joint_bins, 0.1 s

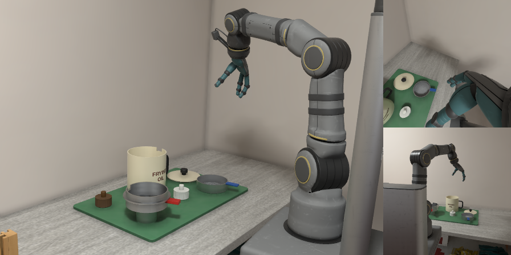R joints 40 -4 18 86 -17 83 97, 409 -179 385, 39 19 -90, -33 -88 -33, 81, tips 13 -10 103, 18 89 104, 3 90 105. Torso joints 576. Base. Camera -180 993 560, 51 -83 -23, -85 -53 4

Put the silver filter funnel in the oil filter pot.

100 138 110 128 125 127 131 255 128 128 128 128 128 128 128 128 128 128 128 128 128
